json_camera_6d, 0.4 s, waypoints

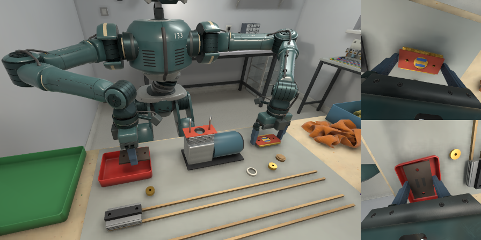R -149 108 553, 0 83 56, 22 55 -81, 57. L 345 76 690, 1 82 57, 97 -14 19, 110. Base. Camera 1279, 0 -83 -56
{"right": {"position": [-0.149, 0.108, 0.553], "rotation": [0.976, -0.125, 0.180, 0.219, 0.551, -0.805], "gripper": 0.057}, "left": {"position": [0.345, 0.076, 0.690], "rotation": [-0.234, -0.550, 0.802, 0.972, -0.137, 0.189], "gripper": 0.110}, "base": [0.000, 0.000, 0.000]}

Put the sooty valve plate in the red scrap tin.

{"right": {"position": [-0.159, 0.107, 0.552], "rotation": [0.976, -0.125, 0.180, 0.219, 0.551, -0.806], "gripper": 0.046}, "left": {"position": [0.345, 0.068, 0.685], "rotation": [-0.234, -0.550, 0.802, 0.972, -0.138, 0.189], "gripper": 0.110}, "base": [0.000, 0.000, 0.000]}
